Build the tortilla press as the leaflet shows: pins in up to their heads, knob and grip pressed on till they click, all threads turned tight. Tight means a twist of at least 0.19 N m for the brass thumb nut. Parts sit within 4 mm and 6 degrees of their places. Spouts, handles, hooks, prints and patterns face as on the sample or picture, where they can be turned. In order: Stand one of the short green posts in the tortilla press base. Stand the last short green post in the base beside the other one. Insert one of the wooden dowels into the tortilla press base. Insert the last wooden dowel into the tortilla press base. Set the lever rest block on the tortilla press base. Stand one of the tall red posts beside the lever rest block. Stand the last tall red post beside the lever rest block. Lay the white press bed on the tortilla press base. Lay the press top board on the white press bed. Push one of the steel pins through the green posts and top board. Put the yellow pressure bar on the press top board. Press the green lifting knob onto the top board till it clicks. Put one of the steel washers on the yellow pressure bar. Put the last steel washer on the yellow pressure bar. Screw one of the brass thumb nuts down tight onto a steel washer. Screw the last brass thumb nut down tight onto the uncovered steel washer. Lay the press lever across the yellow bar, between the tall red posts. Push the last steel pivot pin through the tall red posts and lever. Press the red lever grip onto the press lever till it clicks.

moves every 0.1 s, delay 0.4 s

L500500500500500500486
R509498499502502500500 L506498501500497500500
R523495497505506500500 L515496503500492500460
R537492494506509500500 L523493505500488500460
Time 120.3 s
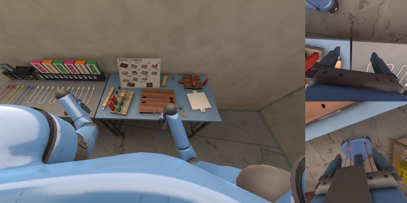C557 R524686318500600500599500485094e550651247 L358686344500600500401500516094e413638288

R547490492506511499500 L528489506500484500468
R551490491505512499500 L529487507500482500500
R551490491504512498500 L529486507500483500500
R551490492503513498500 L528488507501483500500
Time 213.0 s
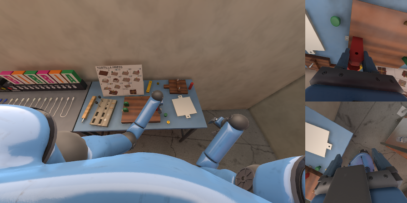C557 R607669305514597519566505425094e556652238 L506688360500596527400501497040e464647278

hold
hold
hold
hold
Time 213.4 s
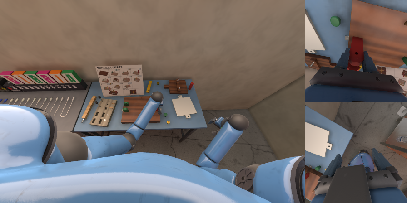C557 R607669305514597519566505425094e556652238 L506688359500595530400501497040e463648276

L500498499
L500489496
L500480493
L500476492
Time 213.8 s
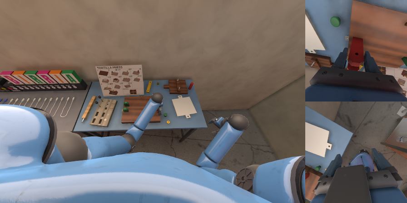C557 R607669305514597519566505425094e556652238 L506689359500595531400501497050e463648276

L501475491499499500504
L511479490496496500500
L521486489494493499500
L523492490493493499500
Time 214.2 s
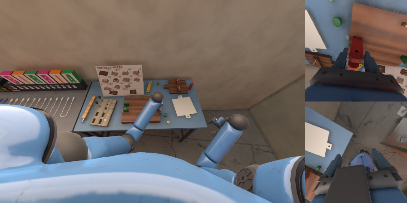C557 R607669305514597519566505425094e556652238 L506684358501595531400502497050e463648275

L519495492494495499500
L511498496497497499500
hold
hold
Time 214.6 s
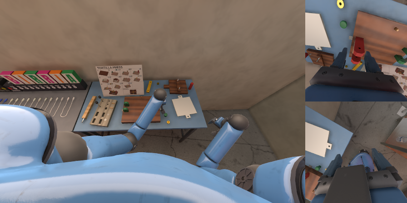C557 R607669305514597519566505425094e556652238 L511675353500596526400502491054e467647278

hold
hold
B503499498
B509498495
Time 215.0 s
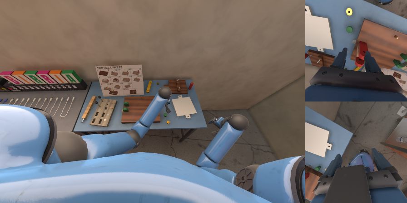C557 R607670305514597519566505425094e556652238 L516674351499598521401502485054e470645280

L501500500 B515496492
B520494489
B525493486
B530492483
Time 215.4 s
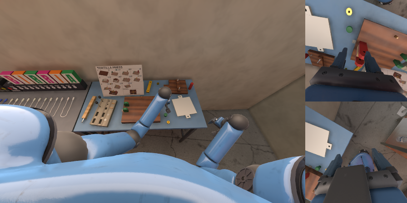C557 R607669305514597519566505425094e556652239 L516674351500598521401503486054e470645281

B532491481
B533490480
B534490480
B535490480
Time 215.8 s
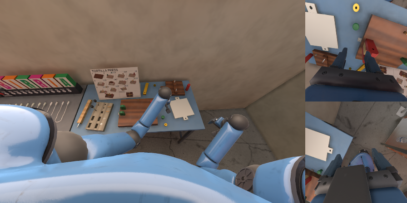C557 R607669305514597519566505425094e556652239 L516674351500598521401503486054e470645281

B534491481
B531491482
B527492484
B524493486
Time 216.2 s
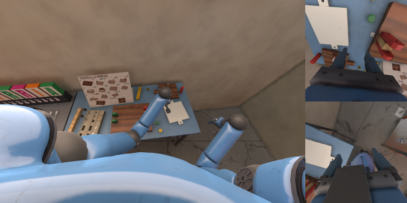C557 R607669305514597519566505425094e556652238 L516674351499598521401503486054e470645280

B519495489
L499498498500500500500 B513496492
B507498496
hold
